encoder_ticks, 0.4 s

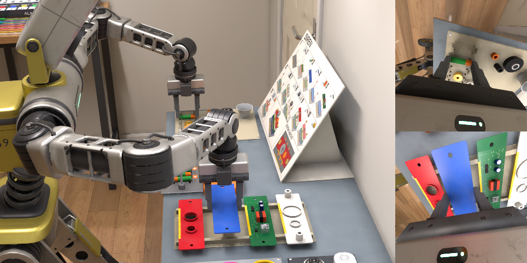R joints 103 43 -107 105 -83 80 -27, 434 -175 59, 0 0 -100, 100 -6 0, 57. L joints 112 77 -123 108 -89 78 -64, 386 386 22, 0 0 -100, 100 -6 0, 49. Torso joints 371. Base. Camera 306 -1413 912, 5 88 -47, 100 -8 -5
3219,2539,831,3247,1104,2955,1746,57,3323,2921,648,3275,1041,2932,1321,49,371,0,0,2048

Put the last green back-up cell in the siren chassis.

3219,2539,831,3248,1104,2955,1747,51,3356,2927,678,3286,1063,2990,1325,42,371,0,0,2048
